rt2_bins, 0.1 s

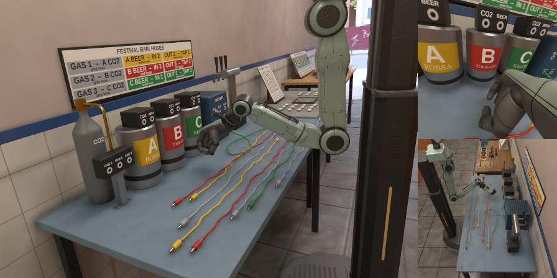R 527 34 889, 30 33 -90, 74 -68 0, 8, tips 22 37 128, 24 76 131, 8 52 89, -13 48 79. Base. Camera 130 1064 1309, 32 -90 -31, -95 -31 -9

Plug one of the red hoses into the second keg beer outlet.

0 128 150 125 127 128 143 238 128 128 128 128 128 128 128 128 128 128 128 128 128 128 128
